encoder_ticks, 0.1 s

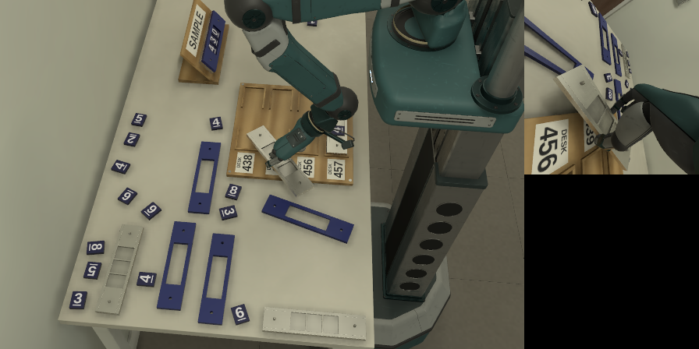R joints -12 86 134 -84 -36, 329 51 847, 27 -31 -91, 76 65 0, 31, tips 16 16 124, 15 79 125, 6 45 63. Torso joints 868. Base. Camera 294 917 1989, 5 -58 -81, -100 -10 0
1908,3028,3576,1094,1636,31,16,16,124,15,79,125,6,45,63,868,0,0,2048

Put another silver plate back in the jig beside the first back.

2033,3043,3589,1067,1624,16,16,32,122,17,62,123,6,45,62,868,0,0,2048
